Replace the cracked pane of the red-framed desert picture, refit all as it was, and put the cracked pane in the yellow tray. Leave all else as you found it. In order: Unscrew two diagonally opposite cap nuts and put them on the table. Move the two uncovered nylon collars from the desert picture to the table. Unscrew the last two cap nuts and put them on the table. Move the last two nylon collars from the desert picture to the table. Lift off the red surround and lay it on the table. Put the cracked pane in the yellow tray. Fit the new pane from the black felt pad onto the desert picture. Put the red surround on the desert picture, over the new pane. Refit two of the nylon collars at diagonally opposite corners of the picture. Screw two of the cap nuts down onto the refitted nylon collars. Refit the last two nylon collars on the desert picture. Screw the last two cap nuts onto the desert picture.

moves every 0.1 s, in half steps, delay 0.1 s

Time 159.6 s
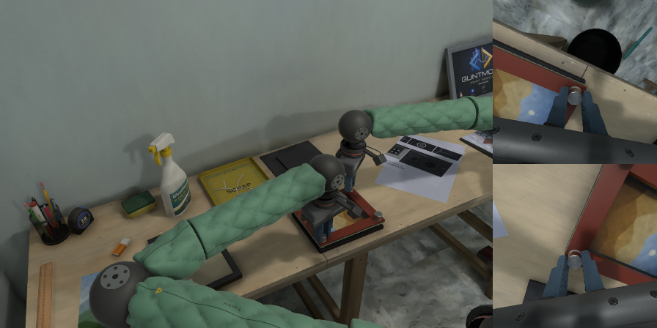C537 R560701475500600500439501420020e684656491 L532701427500600500412500453020e432647352

R502500499500612500500 L502500499500610500500
R502500499500602500510e496508500 L502500499500602500510e503508501
R502500499500566500507 L502500499500566500507
L502500499500526500500
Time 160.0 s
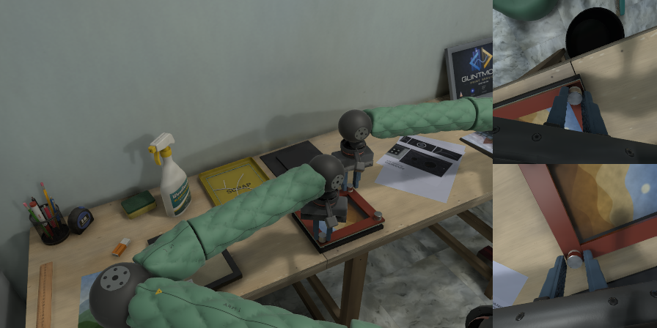C537 R560701475501600500401501487030e684657491 L532701427500600500404500529030e432647351

hold
R502496499500492500500 L502496499500492500500
R502496499500456500500 L503496497500454500500
R501498497501414502500e498502501 L502498499500414500500e500500506
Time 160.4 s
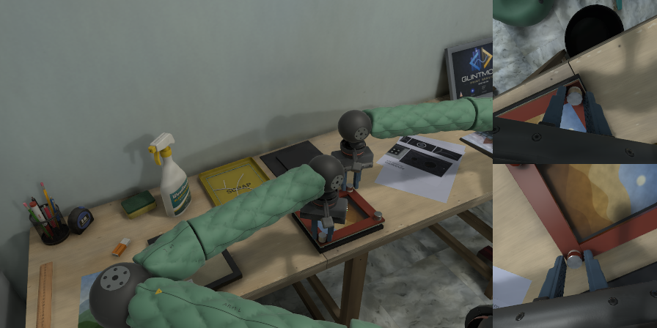C537 R560701475501600500403501476027e684657491 L532701427500600500402500518027e432647351

R501498497501394502500 L502498499500394500500
R502498499500388500500 L502496499500388500500
R502498499500390500500e496502500 L502496499500390500500e503502501
R502498499500388500500 L502498499500388500500
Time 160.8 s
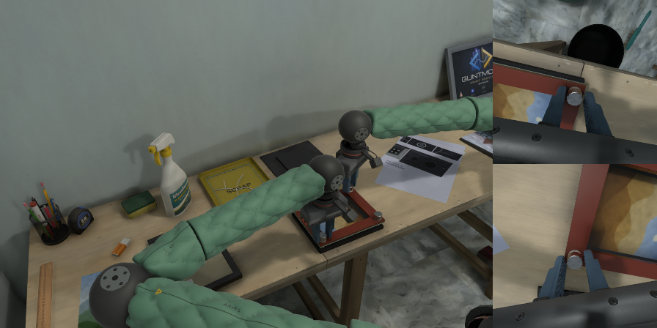C537 R560701475500600500449500414027e684656491 L532701427500600500418500443027e432647351

R504496498500388500500 L502498499500388500500
R504498498500390500500e496498502 L504498498500390500500e501502508
R502498499500388500500 L502496499500388500500
R502496499500388500500 L502496499500388500500
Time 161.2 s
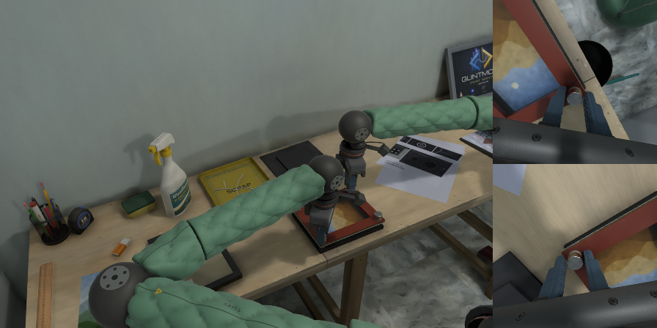C537 R560701475500600500516500401027e684656491 L532701427500600500474500403027e432647351

R501496497500388500500 L502498499500388500500e502498504
R502498499500390500500e498498501 L502498499498390501500
R502498499500388500500 L504496498500388500500
R502496499501390502500 L504498498500390500500
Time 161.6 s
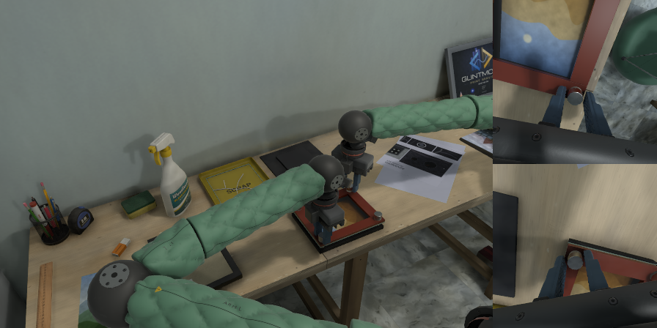C537 R560701475500600500584500445027e684655491 L532701427500600500553500415027e432645351

R501498497499390503500 L502498499500390500500
R502498499500388500500e497504499 L502498499500386500500e503504501
R502498499500388500500 L502498499500388500500
R501496497500390500500e496496502 L502498499500392500500
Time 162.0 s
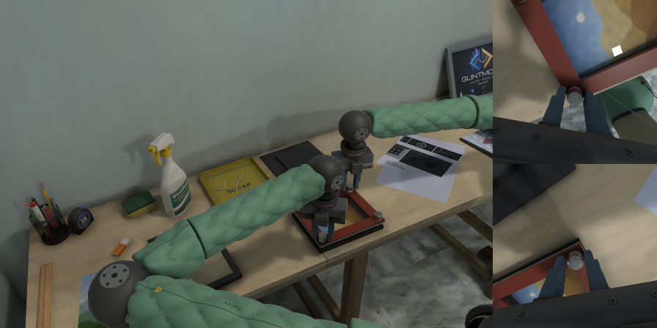C537 R560701475500600500595500532027e684654491 L532701427500600500599500490027e432645351

R504498498500388500500 L502498499500390500500e502500504
R502496499501388502500 L502496499500388500500
R502494499501390502500 L502494499500388500500
R504500498500396500473 L504498498500394500473
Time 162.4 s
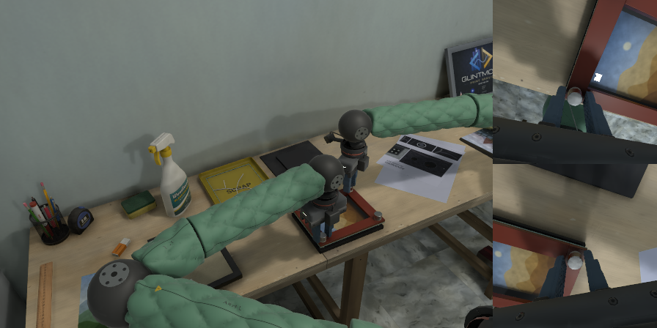C537 R560701475500600500542500591027e685654491 L532701427500600500576500565027e432645351

R502498499500434500500 L502498499500434500500e502498504
R502498499500476500500 L502498499
L502498499500496500500
R501496497500508500500 L502498499500508500500
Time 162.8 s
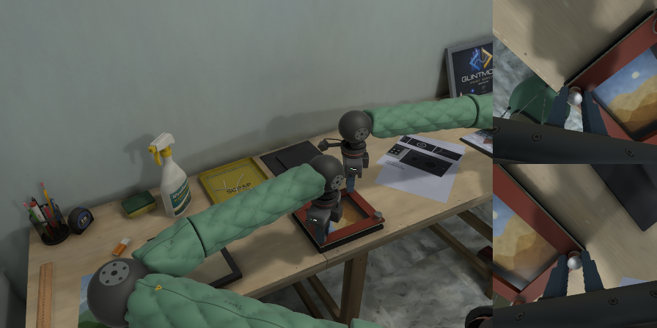C537 R560701475500600500514500599020e684654491 L532701427500600500554500584020e432644351

R501496497500546500500e494500500 L502498499500546500500
R501496497500586500500 L502498499500586500500
R502496499500606500500 L502498499500606500500
R502496499500610500500e496510500 L502498499500610500500
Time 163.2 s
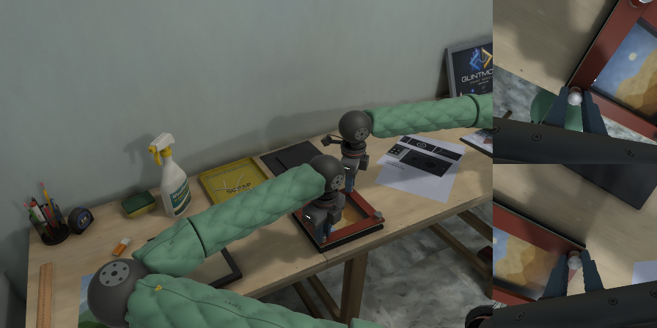C537 R560701475500600500552500585020e684654491 L532701427500600500583500556020e432644351

R502496499500612500500 L502498499500612500500
R501496497500612500500e494502500 L502498499500612500500
R501496497500614500500 L502498499500612500500e502506504
R501496497500612500500 L502498499500612500500
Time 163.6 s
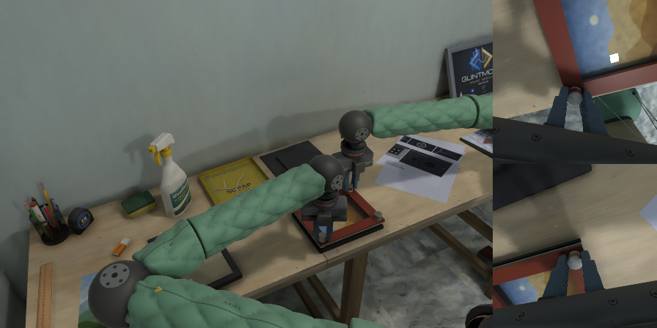C537 R560701475500600500599500510020e685654491 L532701427500600500595500468020e432646351

R501496497500610500500 L502498499500612500500
R501496497500612500500 L502498499500614500500e502504504
R501496497500612500500e494506500 L502498499500612500500
R501496497500612500500 L504498498500612500500
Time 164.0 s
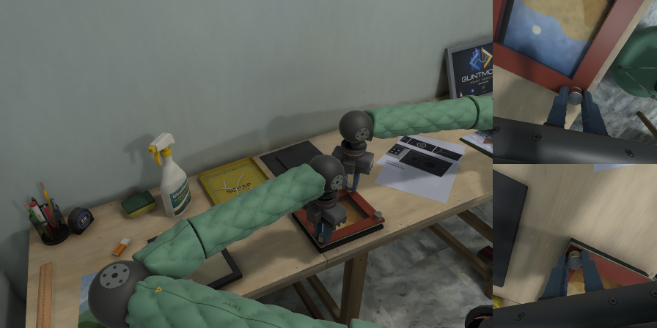C537 R560701475500600500576501435020e685655491 L532701427500600500542500409020e432645351

R501496497500610500500 L504498498500610500500
R501498497500612500500e494506500 L502498499500612500500
R501496497500610500500 L502498499500610500500
R501496497498612501500 L502498499500612500500e502504504
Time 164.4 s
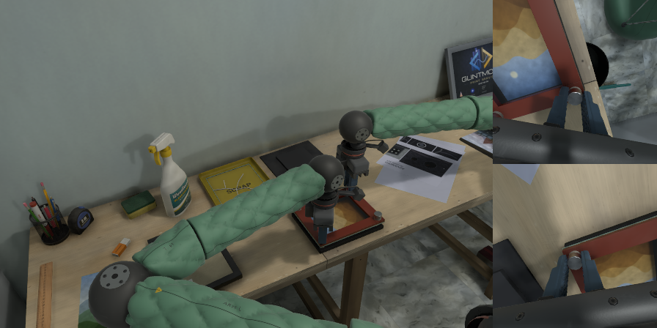C537 R560701475500600501515501401020e684656491 L532701427500600500472500404020e432646351

R502496499498610501500e496510500 L502498499500610500500
R502496499498610501500 L502498499500610500500
R501496497498612501500 L502498499500612500500
R501496497498612501500e494506500 L503498497500612500500
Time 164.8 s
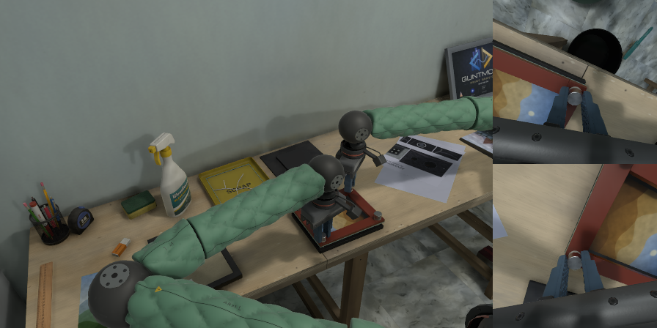C537 R560702475500600501439501421020e684656491 L532701427500600500412500453020e432646351

R501496497498612501500 L504498498500610500500
R501496497498606501510 L504498498500604500510e502504506
R501496497498568501508 L504498498500568500507
L504498498500526500500
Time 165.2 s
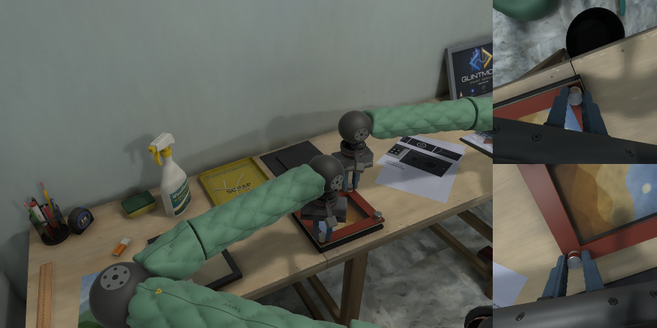C537 R560701475500600500401501485030e684657491 L532701427500600500404500526024e432647352

R502498499
R502498499500500500500
hold
hold
R502498499500454500500 L502496499500456500500
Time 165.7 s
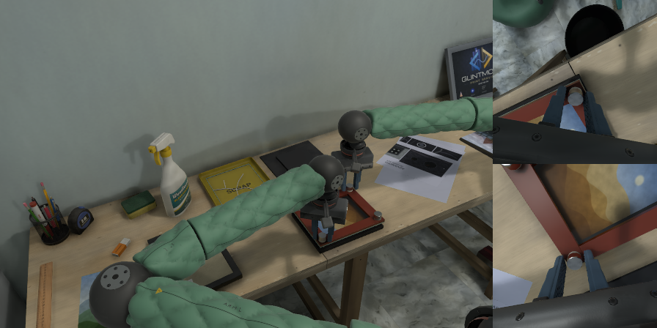C537 R560701475501600500401500489028e684657491 L532702427500600500405500531027e432647352

R502498499501410502500 L502496499500410500500
R502498499501390502500e498500501 L501498497500390500500e500502506
R504496498500388500500 L501498497500388500500
R504496498500388500500 L502496499501388502500
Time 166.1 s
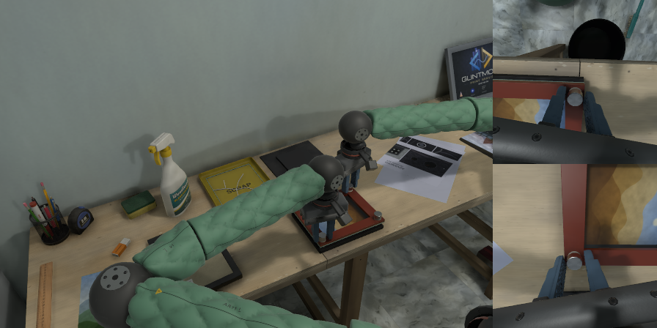C537 R560702475500600500425500434028e684657491 L532702427500600500404500471027e432647351

R502498499500388500500e496504500 L502498499500388500500e503502503
R502498499500388500500 L502498499500388500500
R502496499500390500500e494500500 L502496499500390500500
R502498499500390500500 L502498499500390500500
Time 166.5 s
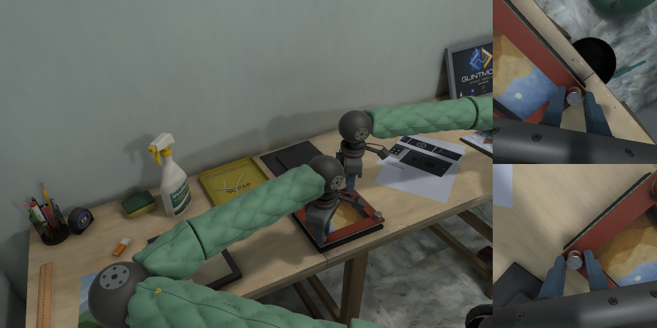C537 R560701475500600500497500400028e684656491 L532702427500600500456500410027e432646351

R502496499501388502500e496498502 L502496499500388500500e501500508
R502498499501390502500 L502496499500390500500
R502496499500388500500 L504496498500388500500
R502498499500390500500e494502500 L502498499500388500500e502502506
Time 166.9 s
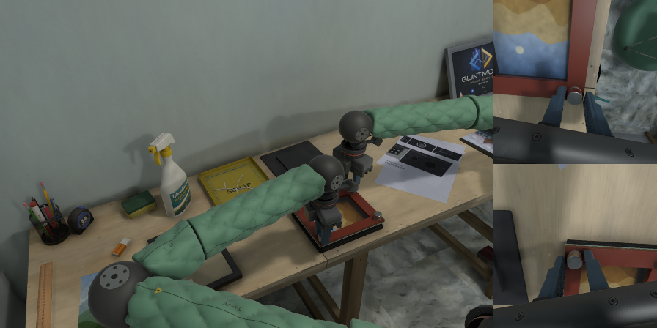C537 R560701475500600500570500428028e685655491 L532701427500600500534500406027e432646351

R501498497500386500500 L502498499500386500500
R504496498500388500500 L502496499500390500500
R502498499500388500500e496502500 L504498498500388500500e504502505
R502498499501390502500 L502498499500390500500
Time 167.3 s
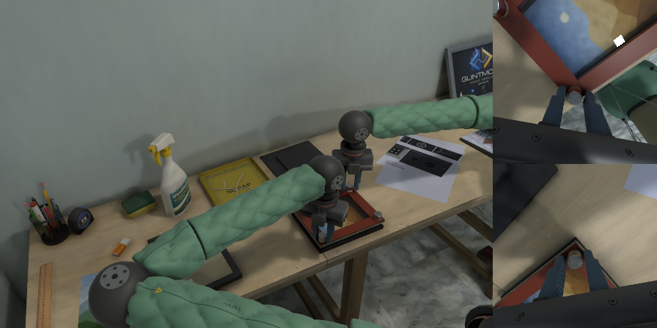C537 R560701475500600500600500502028e684655491 L532701427500600500592500460027e432646351

R502496499501388502500 L502498499500388500500e502498504
R502498499500388500500e494504500 L502498499500388500500
R502496499500388500500 L502496499500386500500
R502496499500388500500 L502496499500388500500
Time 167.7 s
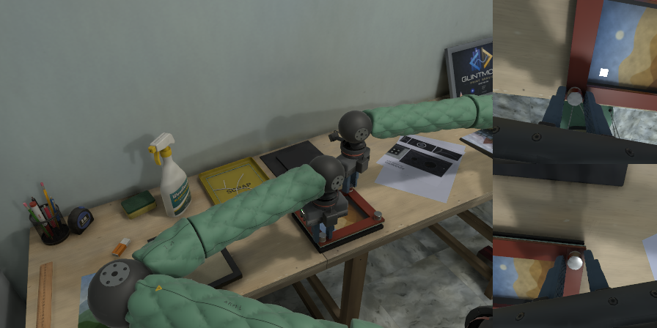C537 R560701475500600500560500580028e684654491 L532701427500600500587500549027e432644352

R504500498500396500472e494500500 L504498498500398500473
R502498499498434501500 L502498499500434500500
R502496499498476501500 L502496499500476500500
L502496499
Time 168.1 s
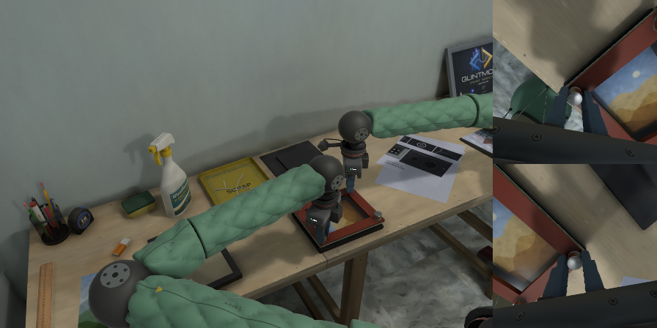C537 R560702475501600500514500599020e684653491 L532702427500600500554500584020e432646352

R501496497501508502500 L504496498502508499500
R501496497500546500500 L504496498502546499500e501502502
R501496497500586500500 L504496498500586500500
R501496497500606500500 L502496499500606500500e498502501
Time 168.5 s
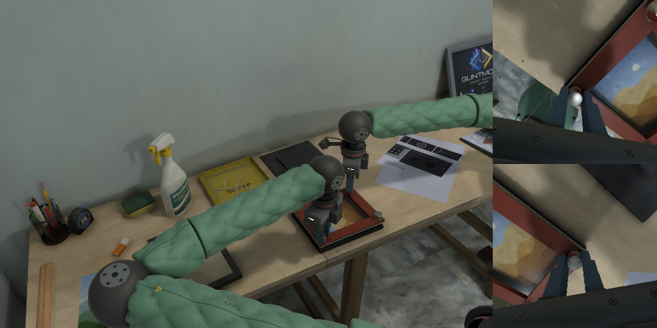C537 R560702475500600500535500594020e684653491 L532702427500600500571500571020e432645351

R501496497500612500500 L502496499500610500500
R501496497500610500500 L502496499500610500500
R502496499500610500500e496504500 L502496499500612500500e501508502
R502496499500610500500 L502496499500610500500
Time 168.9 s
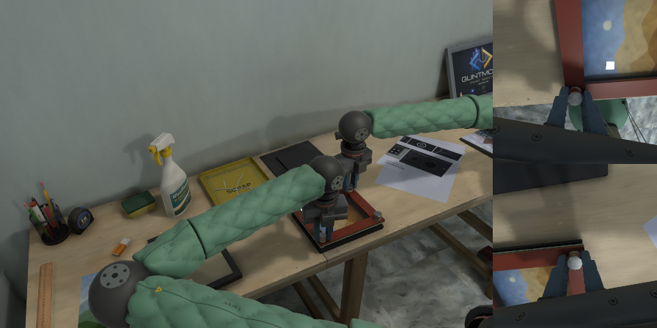C537 R560702475500600500592500540020e684655491 L532702427500600500600500498020e432646351

R502496499500612500500 L502496499500612500500e502502504
R502496499500610500500 L502496499500610500500
R502496499500612500500 L504496498500612500500
R502496499500610500500e494506500 L504496498500610500500e500508504
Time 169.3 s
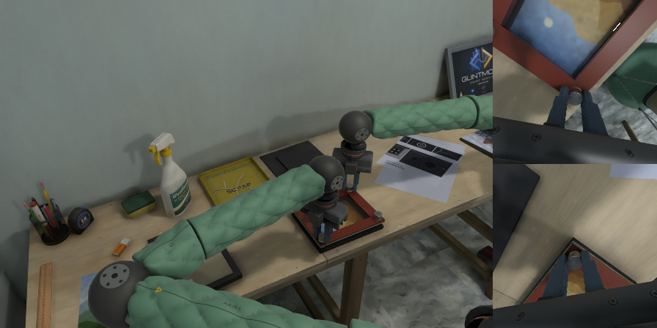C537 R560702475500600500592500461020e685655491 L532702427500600500567500426020e432646351

R502496499500610500500 L502496499500610500500
R502496499500614500500 L502496499500612500500e502504504
R502496499499612498500 L502496499500610500500
R504496498499612498500e494506500 L502496499500612500500e505502507
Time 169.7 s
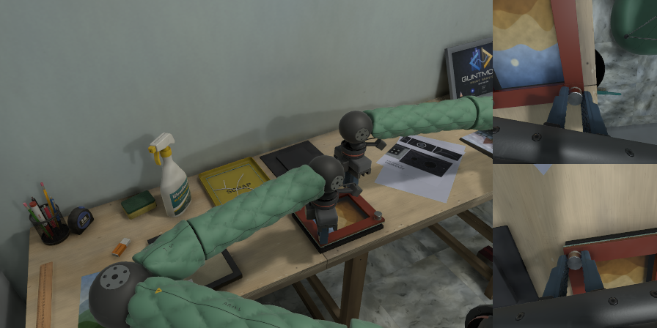C537 R560702475500600500534500406020e685656491 L532702427500600500493500400020e432647351

R503496497500608500500 L502496499500610500500
R504496498500612500500 L502496499500612500500
R502496499499614498500e494506500 L502496499500614500500e503506503
R502496499500612500500 L504496498500612500500
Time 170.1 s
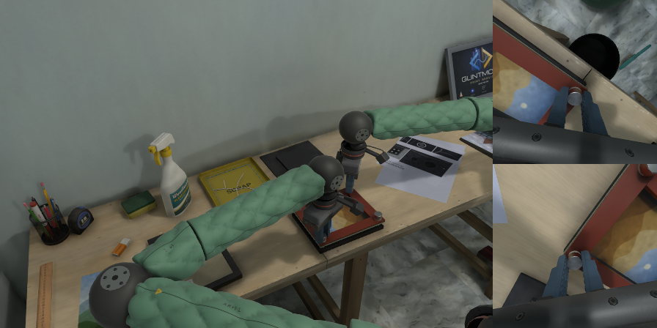C537 R560702475500600501457501410020e684657491 L532702427500600500423500436020e432647351

R501496497500612500500 L502496499500612500500
R501496497500612500500e494508500 L502496499500612500500e502504506
R501496497500606500510 L502496499501606502510
R501496497500566500507 L502496499501566502507
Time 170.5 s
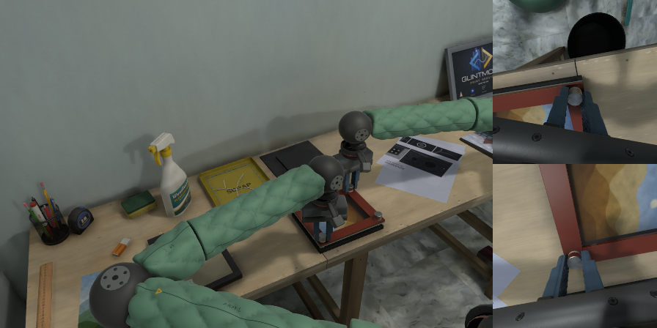C537 R560702475500600501405500469020e684657491 L532702427500600500401500511020e432647351

L502496499500526500500
R502496499500504500500
R502496499500492500500 L504498498500492500500
R502498499500454500500 L504498498501454502500
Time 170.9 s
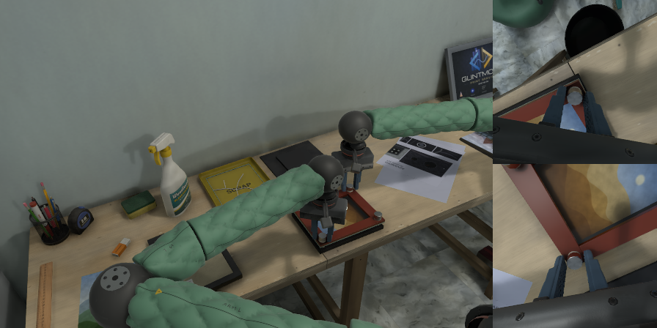C537 R560702475500600500401500488027e684657491 L532702427500600500405500531027e432647351

R502498499500414500500e498502501 L502498499501414502500e500500506
R502498499500396500500 L501498497500394500500
R502496499500390500500 L501496497500390500500
R502498499500390500500e496498502 L502496499500390500500e500500506
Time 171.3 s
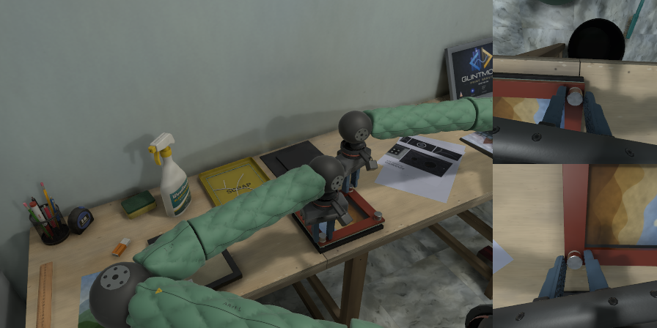C537 R560702475500600501425501434027e684657491 L532702427500600500405500470027e432647351

R502498499498388501500 L503496501500388500500
R502496499500388500500 L502496499500388500500
R502496499500390500500e496502500 L502496499500390500500e503502501
R501496497500388500500 L502498499500388500500
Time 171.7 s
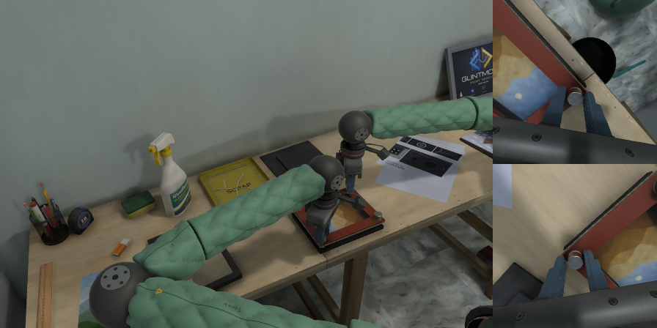C537 R560702475500600500496500400027e684656491 L532702427500600500455500411027e432647351

R502496499500388500500e498498501 L502498499500388500500
R504498498501390502500 L504498498500390500500
R502498499501390502500 L502496499500390500500e502500504
R502498499500388500500 L502496499500390500500
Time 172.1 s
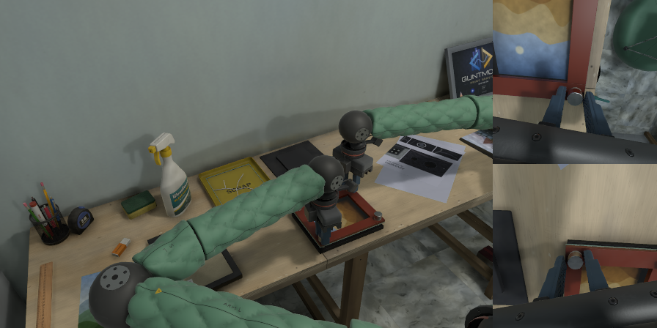C537 R560702475500600500577500436027e685655491 L532702427500600500543500410027e432646351

R502496499500388500500 L502496499500388500500e502498504
R502498499500392500500e494500500 L504498498500390500500
R502496499500388500500 L502498499500388500500
R501496497500388500500 L502498499500390500500
